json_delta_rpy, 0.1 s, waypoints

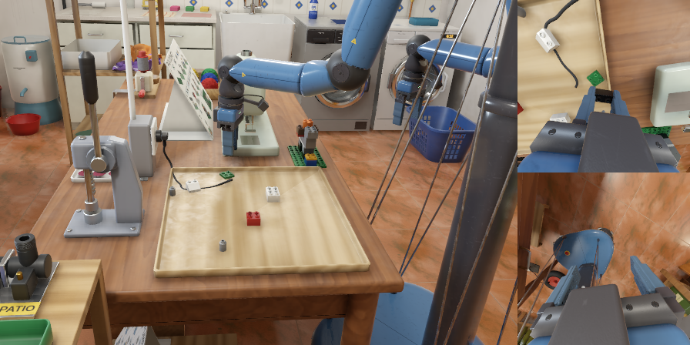R 253 -222 882, 0 0 -100, 0 -100 0, 94. L 474 331 845, 1 0 -100, 55 -84 0, 31. Base. Camera -458 1115 1353, 65 -63 -43, -68 -73 4

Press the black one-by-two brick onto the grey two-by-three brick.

{"right": {"position": {"x": 0.2, "y": -0.2, "z": -0.5}}, "left": {"position": {"x": -16.8, "y": -62.1, "z": 18.7}, "rotation": {"roll": -0.2, "pitch": 0.5, "yaw": -17.0}, "grip": 0.21}, "base": {"forward": 0.1, "left": 0.0, "turn_left": 0.0}}
